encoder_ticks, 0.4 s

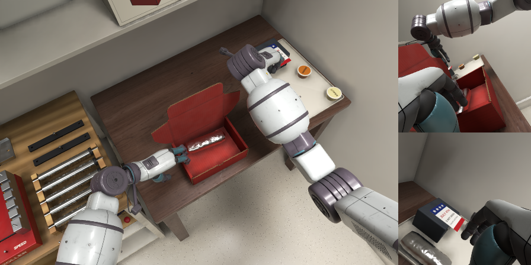R joints 38 12 -4 83 -33 -98 73, 749 -434 898, 7 -14 -99, 16 -98 15, 57, tips 21 19 153, 30 97 155, 5 97 154. L joints 42 34 -49 89 94 -52 -61, 619 15 837, 4 -36 -93, -14 92 -36, 62, tips 21 -17 153, 30 -99 155, 6 -100 154. Torso joints 557. Base. Camera 263 86 1754, 42 -20 -89, -51 -86 -5
2481,2181,1998,2994,1677,932,2874,57,21,19,153,30,97,155,5,97,154,2523,2435,1494,3065,3116,1456,1355,62,21,-17,153,30,-99,155,6,-100,154,557,0,0,2048

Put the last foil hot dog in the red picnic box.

2562,2168,2029,2845,1668,921,2924,60,22,17,153,30,97,155,5,98,154,2522,2436,1494,3068,3116,1457,1356,63,22,-17,153,30,-99,155,6,-100,154,557,0,0,2048
